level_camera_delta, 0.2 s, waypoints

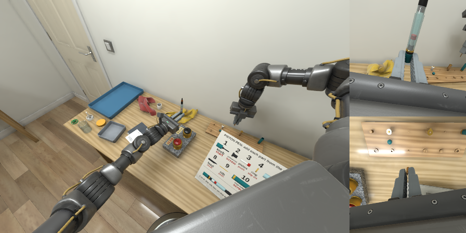R 340 571 472, 0 100 0, 95 0 -30, 5. L 36 557 517, 70 0 71, 71 0 -70, 12. Base. Head -20 48. Camera 750, 0 74 67, 100 0 0

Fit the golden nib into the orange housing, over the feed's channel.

R431433534500466500495 L500500500500501499488 B500500500 E502500
